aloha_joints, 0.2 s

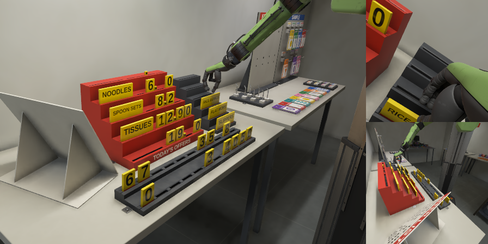R joints -45 65 65 -5 102, 218 -683 172, 7 -2 -100, 68 -73 7, 18, tips 14 30 124, 23 63 125, 7 63 125, -10 40 66. Torso joints 933. Base. Camera 574 618 526, -17 -92 -36, -99 15 7
[-0.778, 1.140, 1.131, -0.092, 1.781, 0.19, 0.014, 0.030, 0.124, 0.023, 0.063, 0.125, 0.007, 0.063, 0.125, -0.010, 0.040, 0.066, 0.933, 0.000, 0.000, 0.000]

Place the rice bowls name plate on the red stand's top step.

[-0.792, 1.146, 1.076, -0.014, 1.817, 0.19, 0.014, 0.030, 0.124, 0.023, 0.064, 0.125, 0.007, 0.064, 0.126, -0.010, 0.040, 0.066, 0.933, 0.000, 0.000, 0.000]
